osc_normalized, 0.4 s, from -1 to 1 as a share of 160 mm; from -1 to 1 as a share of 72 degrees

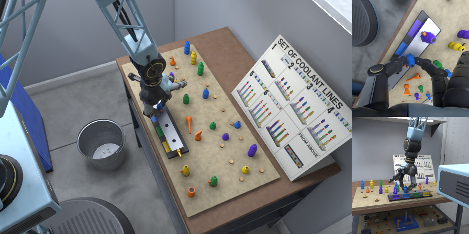R 590 117 78, 12 7 -99, 91 39 14, 15, tips 0 -19 174, 30 124 158, 0 18 177, -30 127 154. Base. Camera 297 -450 957, 30 47 -83, 84 -54 0

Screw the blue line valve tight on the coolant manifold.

[-0.002, 0.015, 0.000, -0.003, -0.001, -0.467, 1.00, 0.000, 0.000, 0.000, 0.000, 0.000, 0.000, 0.000, 0.000, 0.000, 0.000, 0.000, 0.000, 0.000, 0.000, 0.000]
